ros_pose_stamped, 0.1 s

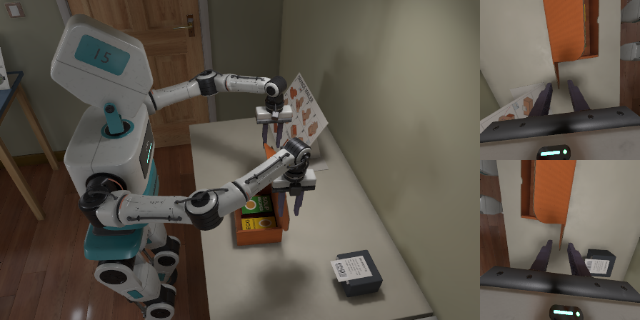R 596 -165 229, -3 0 -100, 100 5 -3, 40. L 578 176 229, -3 0 -100, -100 -5 3, 40. Base. Camera 424 -929 1156, 2 74 -67, 100 -4 -2
right_pose: {position: {x: 0.5960, y: -0.1655, z: 0.2289}, orientation: {x: -0.690, y: -0.724, z: 0.008, w: 0.010}}
right_gripper: {position: 0.0400}
left_pose: {position: {x: 0.5775, y: 0.1763, z: 0.2290}, orientation: {x: 0.726, y: -0.688, z: -0.009, w: 0.009}}
left_gripper: {position: 0.0402}
base: {forward: 0.0000, left: 0.0000, turn_left: 0.000}

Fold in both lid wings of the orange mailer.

right_pose: {position: {x: 0.5959, y: -0.1656, z: 0.2134}, orientation: {x: -0.690, y: -0.724, z: 0.007, w: 0.009}}
left_pose: {position: {x: 0.5775, y: 0.1765, z: 0.2134}, orientation: {x: 0.726, y: -0.687, z: -0.009, w: 0.009}}
base: {forward: 0.0001, left: 0.0001, turn_left: 0.000}
